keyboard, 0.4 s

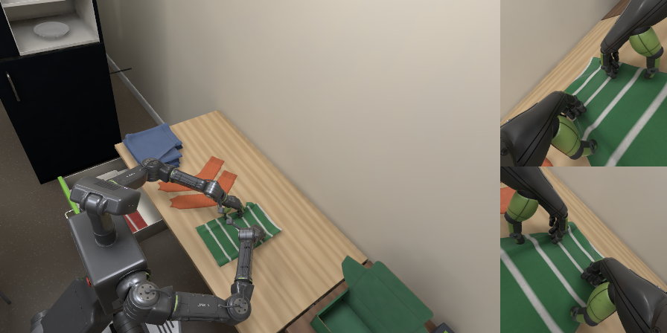R 191 1375 845, -5 100 3, 57 0 82, 56, tips 15 11 124, 21 82 125, 4 83 125, -12 83 121, -28 85 109. L 105 1374 967, 3 100 -6, -96 1 -27, 56, tips 15 -11 124, 21 -82 125, 4 -82 125, -13 -82 121, -28 -85 109. Base. Camera 2217, 10 72 69, 99 -14 0

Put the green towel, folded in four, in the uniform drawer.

R> a1 f7 x1 L> f7 x1
